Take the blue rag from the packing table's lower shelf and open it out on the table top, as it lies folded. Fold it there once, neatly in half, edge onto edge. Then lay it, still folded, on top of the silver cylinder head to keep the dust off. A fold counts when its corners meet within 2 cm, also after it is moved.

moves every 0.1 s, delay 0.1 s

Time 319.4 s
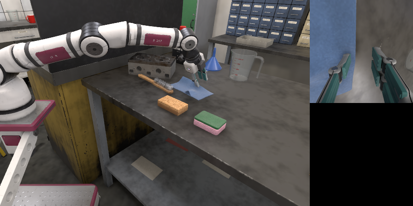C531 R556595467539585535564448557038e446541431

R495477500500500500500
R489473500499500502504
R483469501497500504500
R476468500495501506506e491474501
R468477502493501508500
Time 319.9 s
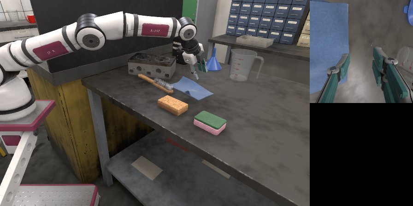C531 R552583468538586534564449557042e443533431

R462486501492501510500
R458492503491502512500
R457495502490502512504
R457497501490502512500
R457497502491502512500
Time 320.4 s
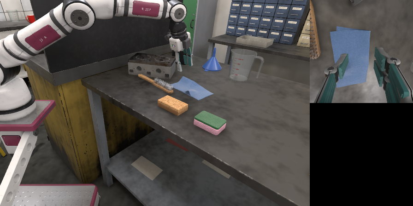C531 R533576469522596519573471561049e435516433

R458497502491502512500
R461497501491502511503
R468497501493501509500e494492506
R476497501495501507500
R487498500
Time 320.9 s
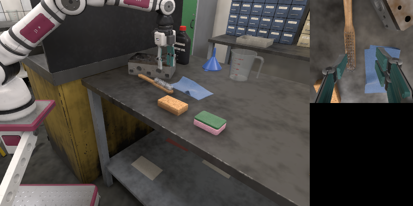C531 R512575470504600503579495561052e428506437

R495498500499500502500
hold
hold
R496507499500500500496
R493517499
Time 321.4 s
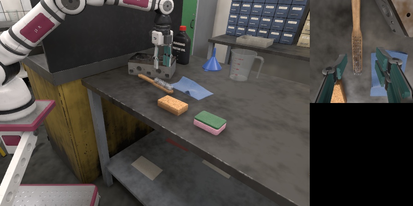C531 R509576470500600500579500561052e427506438

R491527499500499500500
R491532499
R493536499
R496534499
R498524500e506507496
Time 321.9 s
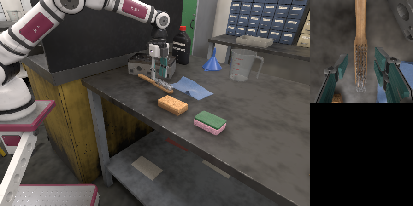C531 R505591470500600500579500561048e428506438

R498513500e503504496
R499504499501499499500
hold
R500497499500500500500
hold
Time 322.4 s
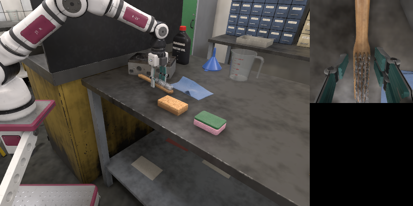C531 R505599470500600501578500562048e429508436

R499498499
R499498499500500500486
R499498498
hold
R499498498500500499489
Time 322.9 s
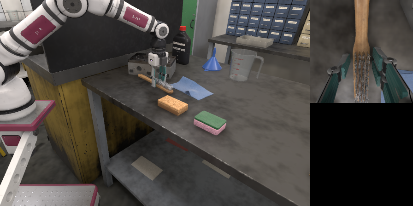C531 R505599470500600500578500562034e429508437

hold
hold
hold
hold
R499498499500500500490
hold
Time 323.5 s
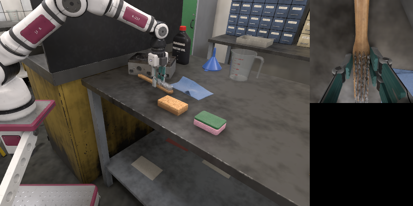C531 R505599470500600500578500562029e429508436

hold
R497492498500499500500
R494486496500498500500
R492480493500493500500
R490478490500487500500
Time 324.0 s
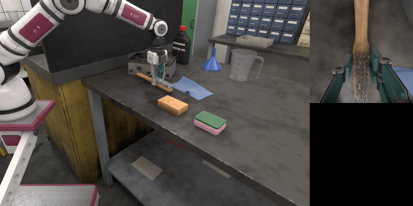C531 R503596469500600500577500564029e428506436

R490481490500484500500
R491486490500483500500
R493491491500483501500
R493492491500483500500
R493494491500483500500
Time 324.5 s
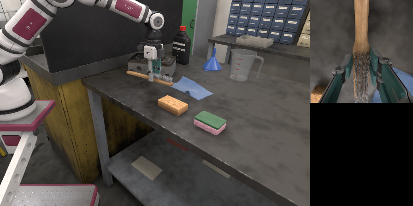C531 R499589463500600500553500585029e423500431

R493495491500483500500
R492496491500483500500e496497488
R492496491500482500500e496496487
R492496490500482500500e496496489
R493497491500483500500e496496490
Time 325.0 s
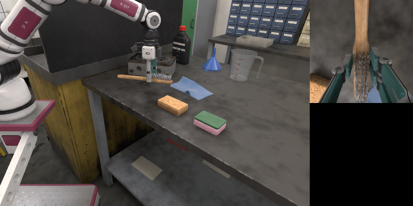C531 R495588459500600500522500598029e421497425

R492498492500483500500e496497491
R492498491500483500500
R492498491500483500500
R492497491500483500500
R492498491500483500500
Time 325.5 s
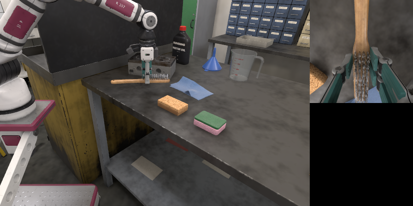C531 R492588454500600500489500599029e418495420

R492498491500482500500
R492498491500482500500
R492498491500483500500
R492499491500483500500e496499488
R493499491500483500500
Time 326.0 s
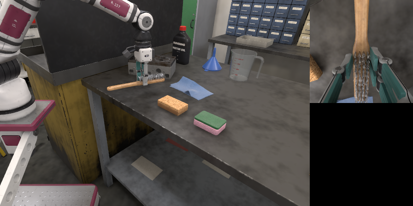C531 R488588450500600500457500590029e415493415

R492500491500483500500
R492500491500483500500
R492501491500483500500
R492503492501482500500
R491506491500482500500
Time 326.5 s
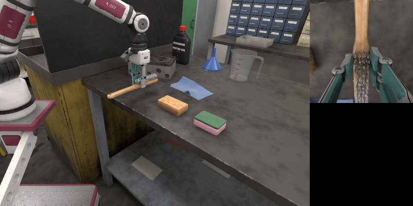C531 R484589445500600500430500571029e413493409

R492508491500483500500
R493511492500486500500e500504488
R494513493500489500500
R497512496
R499510498500498500500
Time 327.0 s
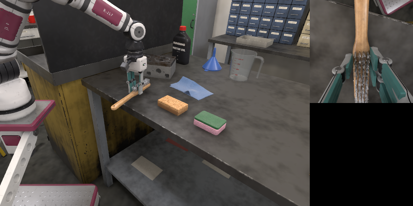C531 R480596441500600500413500550029e413494404

R499505500
hold
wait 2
R499498499
R499499499501500499500
hold
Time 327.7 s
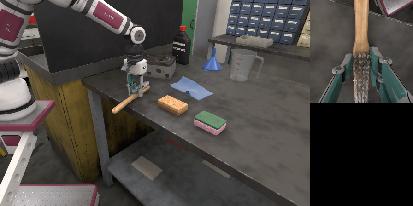C531 R480599441499600500413500549029e414495404

R499499499
R499500499
R499500499
hold
R499499499
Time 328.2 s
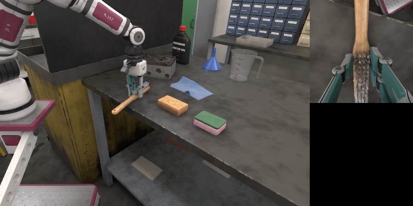C531 R480600441500600500413500549029e414495403

hold
R499498499
hold
hold
R500498500
hold
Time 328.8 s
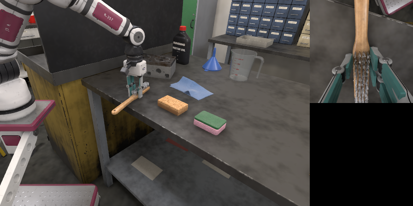C531 R480600441500600500413500549029e414495403

hold
R499498499500500500510
R499498499500500500506
hold
hold
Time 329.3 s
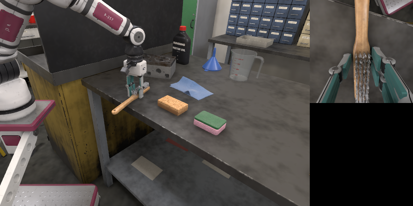C531 R480600441500600500413500549035e414495403

R499498500500500499515
hold
hold
R500499499
R500499499500500500503
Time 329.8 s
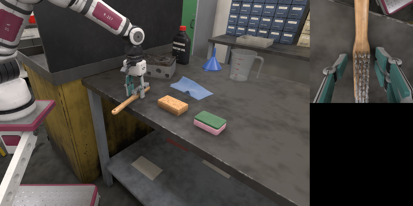C531 R480600441501600500413501549050e413495403

R499496499
R499491499
R499484499
R499477499
R497468496500502500500
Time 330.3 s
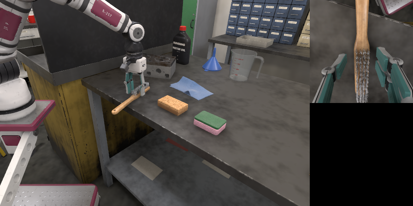C531 R480595441501600500413501549054e412494404

R494461490500504500504
R488465479500507501500
R481475468500510501506e471484491
R479484464500511500500
R480488466501511500500
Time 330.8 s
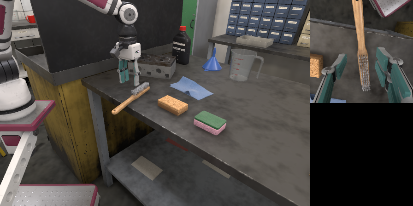C531 R474579430501600500420500560055e400485403

R483491472500509501500
R488493479500507501500
R493496488500504500500
R497498495
hold
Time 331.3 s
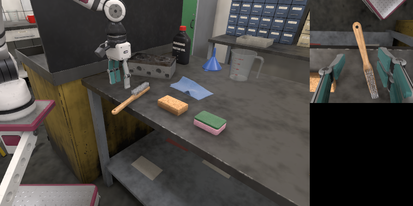C531 R468576419501600500428500570060e389480401

hold
hold
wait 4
R498500497502503500491
R497500495505507500500
R496500493508511499500
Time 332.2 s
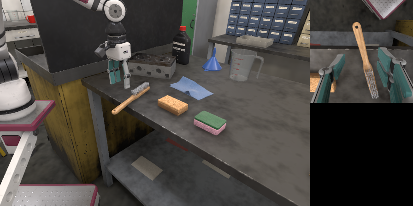C531 R468576419500600501429499571058e389480401

R495500492510513499500
R494500490510514499500
R494500490510513499500e489501487
R494501491511514499500
R495501491511514499500
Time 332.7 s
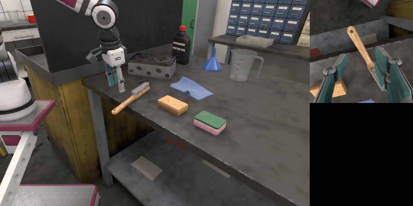C531 R465577415504598518447487584050e384480396

R495500491510514499500e490499494
R494501490510514500500e491497498
R494501490511513500500e493498499
R495502491512513499500e494499498
R495502491512513499500e494500496
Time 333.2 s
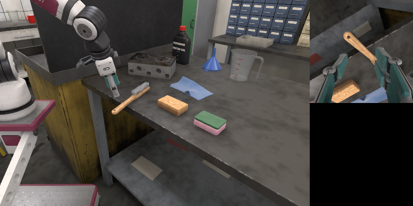C531 R462579410512593535471469591050e379479393

R494503491512512500500e496501494
R495504491512511500500e497503492
R495505491513511500500e498504490
R495505491514510499500e499505488
R495506491514509499497e501507486
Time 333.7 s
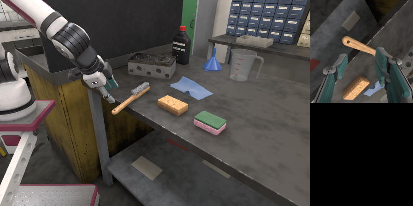C531 R460581405523582552491449585050e376480389

R495507492515509500500e502509483
R495508492515508500500e503511481
R495509492516507499500e505513480
R495509493516507499500e506515479
R496510493516506499500e507517478
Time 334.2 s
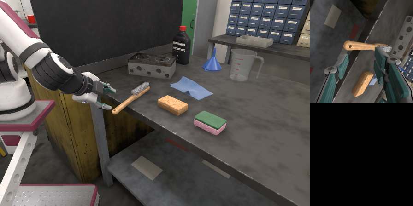C531 R458586401533565569503426568047e378485380

R496510493516505499500e509520477
R496510494516504499497e510522477
R496511494517504499500e511524476
R496512495517504499500e512526477
R497511495517504498500e513527479
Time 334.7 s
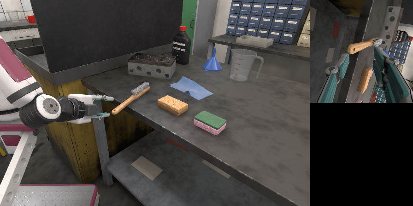C531 R456592398541540582507409541045e383496367

R498512497517504498500e514529479
R499512499516504498497e515530481
R501513503515503496500e517531484
R503513506513502495500e520532488
R505511508510500496500e518526492
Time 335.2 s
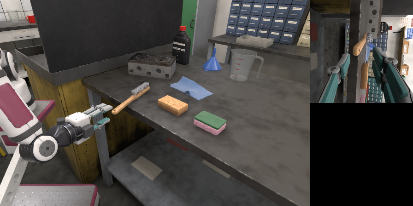C531 R455599397549512587505401511042e391512357

R504507507507500497500e514520495
R502503504
hold
hold
R502499505500500499497
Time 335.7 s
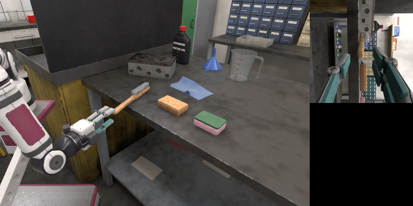C531 R457603399549500587501400500042e397521355

R505499511500500499496
R508499514
R508499515
R508498516
R509498515
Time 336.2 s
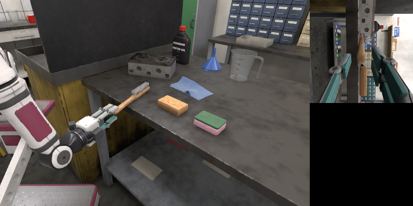C531 R460603405549500587500400500038e400521356

R507499512
R504499508
hold
hold
R499498499500500500486
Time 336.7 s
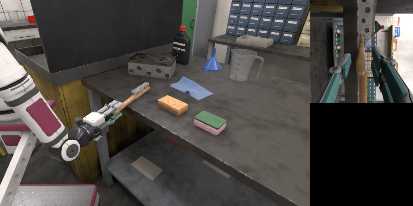C531 R463603411549500587500400500038e403521358

hold
hold
R500499500
R500499500500500500484
hold
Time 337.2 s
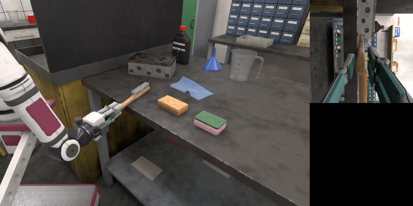C531 R463603411549500587500400500024e402521358

hold
hold
hold
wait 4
R500498499
R500496500
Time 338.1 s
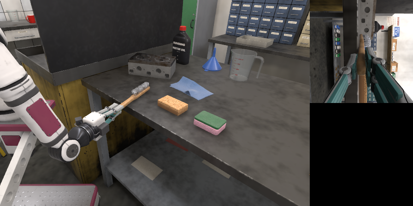C531 R463603411549499587500400500013e403521358

R500492501
R501488503
R502485503
R502484503
R501484503
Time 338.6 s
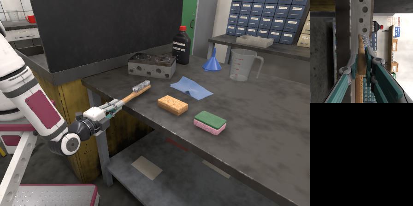C531 R464598412549501587500400501013e402517360

R501487503
R501491502
R500494501
hold
hold
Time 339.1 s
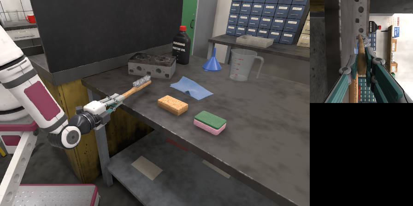C531 R465594414549501587500400501013e401513363

hold
R501494500
R501489501502499501500
R501491501505499506500
R500496500508500511500
R499498500512501519500
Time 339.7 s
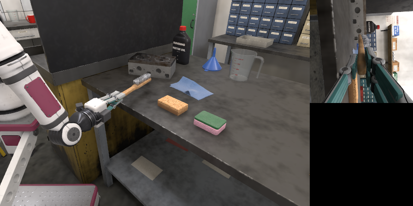C531 R465591414549500587507400496013e400511364

R499499500516500526500
R500499500518499530500e502499502
R500499499519500532500
R499498499519500533500
R499498500520500533500
